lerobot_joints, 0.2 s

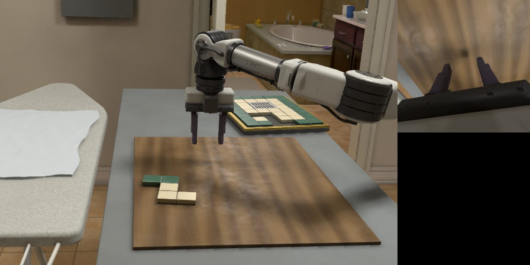R joints -30 98 83 86 82 97 43, 789 -137 72, -1 -1 -100, -98 17 0, 52. Torso joints 571. Base. Camera 1121 1035 495, -24 -92 -32, -97 24 4
{"j1.pos": -29.5, "j2.pos": 97.9, "j3.pos": 83.1, "j4.pos": 85.6, "j5.pos": 82.0, "j6.pos": 97.2, "j7.pos": 42.9, "grip.pos": 47, "t1.pos": 570.6, "forward.pos": 0.0, "left.pos": 0.0, "turn_left.pos": 0.0}

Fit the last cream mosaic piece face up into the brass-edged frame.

{"j1.pos": -30.7, "j2.pos": 97.9, "j3.pos": 83.9, "j4.pos": 78.8, "j5.pos": 83.4, "j6.pos": 97.5, "j7.pos": 52.7, "grip.pos": 47, "t1.pos": 570.6, "forward.pos": -0.1, "left.pos": -0.1, "turn_left.pos": 0.0}
